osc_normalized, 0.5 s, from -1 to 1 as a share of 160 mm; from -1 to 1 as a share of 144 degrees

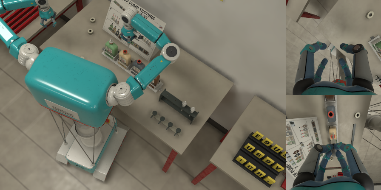R 410 -135 325, 0 1 -100, -43 90 1, 10, tips 0 -10 123, 11 0 123, 0 13 123, -12 0 123. L 350 363 279, -1 1 -100, 97 -24 -1, 50, tips 0 31 123, 32 0 123, 0 -32 123, -31 0 123. Base. Camera -539 -561 1796, 40 13 -91, 39 -92 4

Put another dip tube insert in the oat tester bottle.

[0.062, 0.160, -0.027, -0.002, 0.003, 0.023, 1.00, 0.000, 0.000, 0.000, 0.000, 0.000, 0.000, 0.000, 0.000, 0.000, 0.000, 0.000, 0.000, 0.000, 0.000, 0.000, 0.000, 0.000, 0.000, 0.21, 0.000, 0.000, 0.000, 0.000, 0.000, 0.000, 0.000, 0.000, 0.000, 0.000, 0.000, 0.000, 0.000, 0.000, 0.000]
